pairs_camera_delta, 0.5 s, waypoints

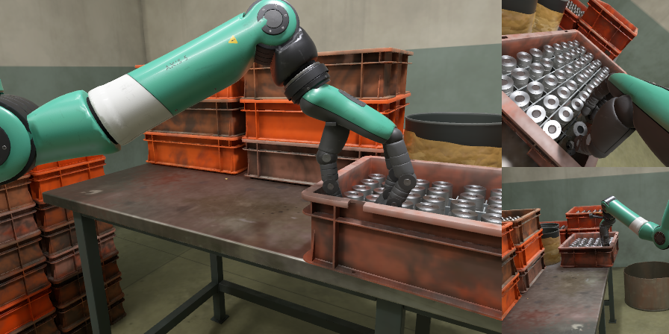R 157 45 522, 3 97 24, 93 6 -37, 43, tips 21 26 154, 30 89 154, 5 89 155. Camera 289, -4 -97 -24

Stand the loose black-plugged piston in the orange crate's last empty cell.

position x=-2 y=-52 z=-13 thumb thumb_x=+0 thumb_y=+0 thumb_z=+0 index index_x=+0 index_y=+0 index_z=+0 middle middle_x=+0 middle_y=+0 middle_z=+0
